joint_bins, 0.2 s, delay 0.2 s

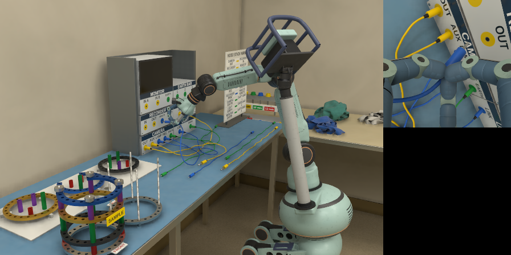R joints -42 -2 92 -38 44 108, 520 285 162, 66 15 -73, 51 -81 30, 1, tips 0 -10 133, 5 3 130, -8 6 133. Torso joints 34. Base. Camera -363 1648 606, 47 -84 -28, -87 -49 0

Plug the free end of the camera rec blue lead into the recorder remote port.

142 132 130 121 118 140 0 128 128 128 128 128 128 128 128 128 128 128 128 128
